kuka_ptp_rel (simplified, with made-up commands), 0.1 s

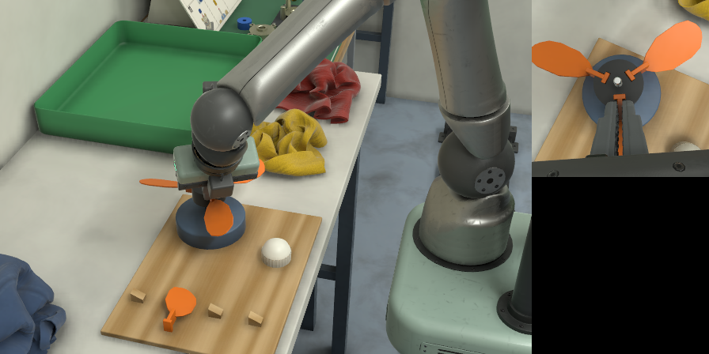R joints -27 11 18 113 -35 69 -59, 412 189 106, 25 -44 -86, -87 -49 0, 4. Torso joints 397. Camera 74 1066 816, 22 -77 -59, -96 -27 -1

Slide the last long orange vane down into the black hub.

PTP_REL {A1 -0.02, A2 0.10, A3 -0.01, A4 0.10, A5 -0.07, A6 -0.15, A7 0.14}
GRIP(0.0)
